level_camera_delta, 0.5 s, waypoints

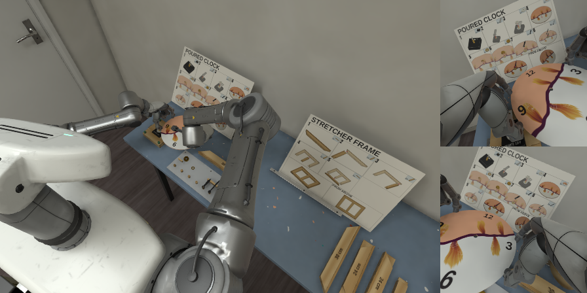R -98 922 672, -21 97 14, 55 0 83, 42, tips 12 10 130, 16 91 132, 6 47 80, -11 44 72. L -257 922 773, 20 97 -13, -53 -1 -85, 43, tips 12 -11 130, 16 -92 132, 7 -47 80, -11 -44 71. Base. Camera 1004, 0 82 57, 100 1 0

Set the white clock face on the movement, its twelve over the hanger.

R395503522501522500486t501503499i503495501m500500500r500500500 L428502544499524499485t500499500i504507500m500500500r500500499 B500500500
